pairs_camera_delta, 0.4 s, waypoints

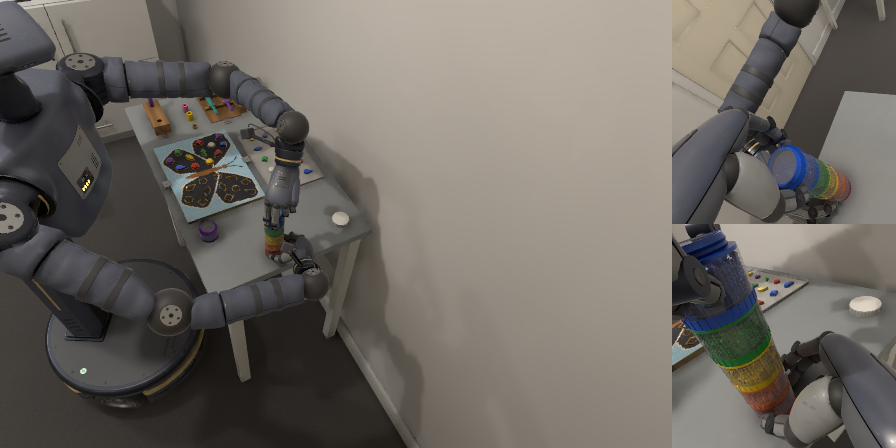R -155 67 1187, -74 5 67, 47 -68 57, 40, tips 16 16 124, 24 73 125, 5 70 125, -10 43 56, -22 42 51. L -149 -22 1074, -11 60 79, 14 -78 61, 43, tips 20 -17 124, 23 -75 125, 5 -74 125, -11 -43 56, -22 -41 51. Base. Camera 1021, 11 -60 -79

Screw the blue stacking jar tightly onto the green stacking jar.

R: position x=-1 y=+0 z=+1 rotation rx=-0.1 ry=-0.5 rz=-0.2 grip=-15 thumb thumb_x=+1 thumb_y=+43 thumb_z=-15 index index_x=-3 index_y=-23 index_z=-8 middle middle_x=+1 middle_y=-19 middle_z=-7 ring ring_x=+0 ring_y=-1 ring_z=+0 little little_x=+0 little_y=+0 little_z=+0 | L: position x=+2 y=-6 z=-7 rotation rx=+0.8 ry=-2.8 rz=-4.0 grip=+9 thumb thumb_x=+1 thumb_y=+5 thumb_z=+0 index index_x=+0 index_y=-6 index_z=+0 middle middle_x=-1 middle_y=-4 middle_z=+0 ring ring_x=+0 ring_y=+0 ring_z=+0 little little_x=+0 little_y=+0 little_z=+0 | base forward=+0 left=+0 turn_left=+0.0
